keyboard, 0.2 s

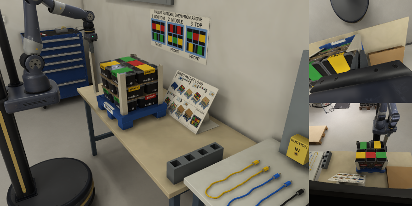R -428 421 1680, 0 100 0, -55 0 83, 3. Base. Camera 841, -1 44 90, 100 2 0

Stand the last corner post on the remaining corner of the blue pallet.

> d21 f7 s3 x3
